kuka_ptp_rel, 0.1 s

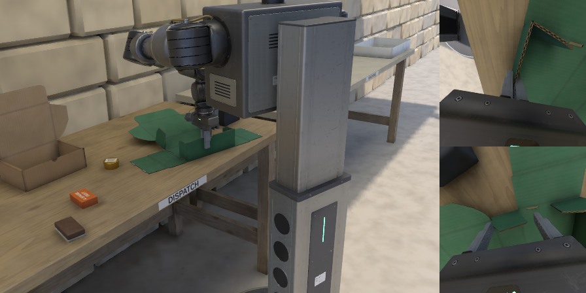R joints 88 10 -117 73 -63 6 62, 581 -129 69, 1 0 -100, -100 -5 -1, 85. L joints 84 -3 -114 98 -67 -10 103, 406 1 46, 0 -1 -100, 100 5 0, 3. Torso joints 794. Base. Camera -861 831 645, 76 -53 -37, -59 -81 -3

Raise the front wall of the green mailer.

R: PTP_REL {A1 0.48, A2 0.93, A3 0.75, A4 3.09, A5 -0.71, A6 -1.01, A7 1.79}
R: GRIP(84.2)
L: PTP_REL {A1 0.01, A2 0.01, A3 0.01, A4 -0.03, A5 0.01, A6 0.02, A7 -0.05}
L: GRIP(0.4)
